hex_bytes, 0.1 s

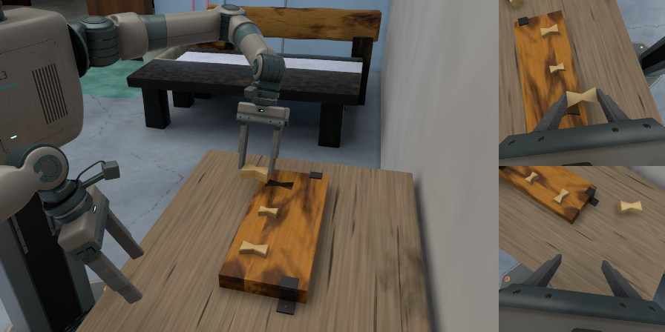R -218 556 557, 40 91 7, 18 0 -98, 100. L 9 582 964, -14 93 -35, -93 0 36, 73. Base. Camera 684, -1 51 86, 100 2 0

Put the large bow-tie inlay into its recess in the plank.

8008008008008008003867B07A183780B8037E88AA800800800
